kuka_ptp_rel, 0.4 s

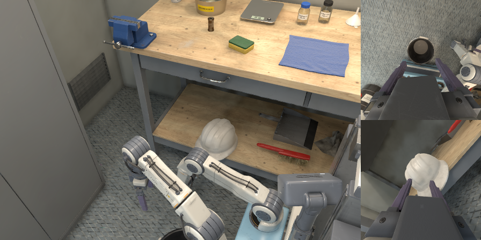R joints 5 67 99 92 -88 44, 674 -464 80, -11 -99 -4, -53 9 -85, 48. L joints -17 19 47 0 114 34, 653 73 478, 0 0 -100, 29 -96 0, 80. Torso joints 115. Camera 239 538 1420, 35 -62 -70, -90 -43 -6

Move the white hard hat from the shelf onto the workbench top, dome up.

R: PTP_REL {A1 -0.39, A2 15.26, A3 -13.75, A4 -2.15, A5 -9.80, A6 21.84}
